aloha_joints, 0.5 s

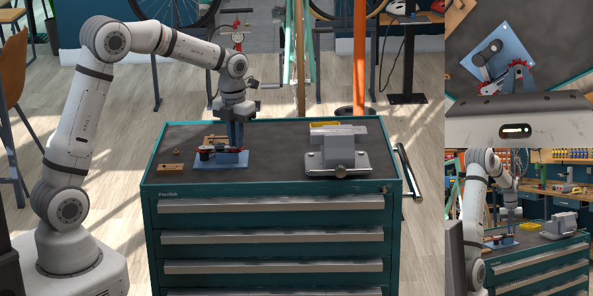R joints 6 20 98 0 63 160, 573 -56 68, 0 0 -100, 23 -97 0, 13. Torso joints 454. Base. Camera -640 -1465 856, 58 71 -40, 75 -66 -6
[0.110, 0.344, 1.704, 0.002, 1.096, 2.797, 0.12, 0.454, 0.000, 0.000, 0.000]

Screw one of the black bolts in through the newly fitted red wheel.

[0.109, 0.342, 1.705, 0.000, 1.096, 1.770, 0.12, 0.454, 0.000, 0.000, 0.000]
